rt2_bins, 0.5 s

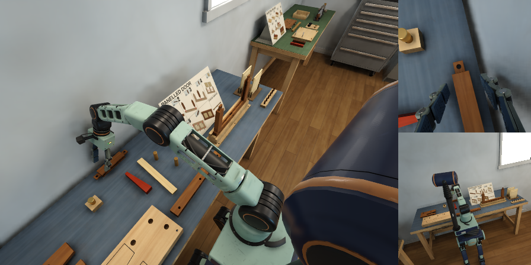R 713 117 69, 10 34 -93, 99 2 11, 64. Base. Camera 67 281 835, 36 -56 -74, -83 -55 1

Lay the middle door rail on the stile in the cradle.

0 126 127 100 128 128 126 147 128 128 128
